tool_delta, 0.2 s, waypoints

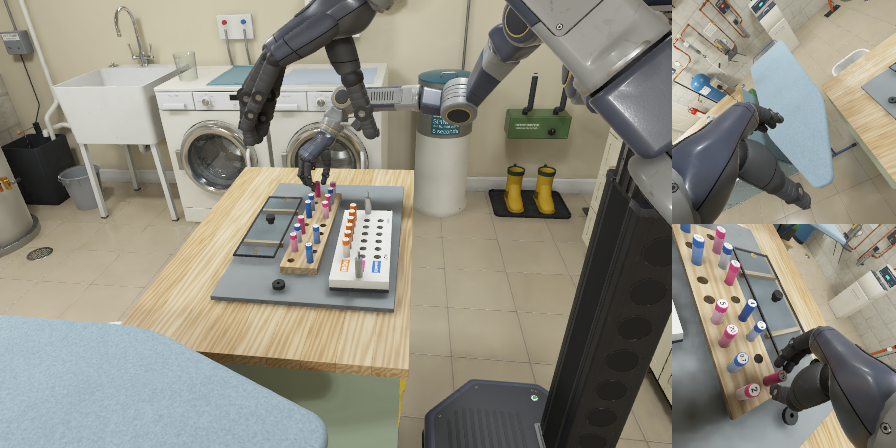R -79 551 1180, 0 100 0, -86 0 -52, 21, tips 15 29 125, 24 65 126, 6 65 126, -10 40 66, -21 39 60. L -31 155 465, 0 100 0, 99 0 -15, 96, tips 15 12 123, 21 -106 124, 4 -106 125, -13 -107 122, -28 -104 102. Base. Camera 627, -2 50 86, 100 5 0

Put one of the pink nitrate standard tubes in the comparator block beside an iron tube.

R500499500500500500488t500506500i500494500m500494500r500499500l500500500 L500500500 B500501500
